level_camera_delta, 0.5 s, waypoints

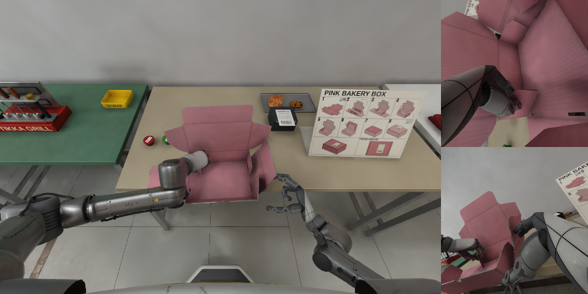R 185 634 290, -89 28 36, 23 -42 88, 94, tips 10 -4 133, 25 106 135, 7 106 135, -11 44 71. L -103 674 438, -28 82 50, -86 2 -51, 0, tips 18 -45 133, 21 -58 135, 2 -55 134, -11 -47 60. Base. Head 0 52. Camera 730, 0 79 62, 100 0 0

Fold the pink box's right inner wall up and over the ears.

R448495509517508485497t500502500i502499500m500500500r500500500 L499505500500500500501t495469484i501517493m504513492r500500500 B500500500
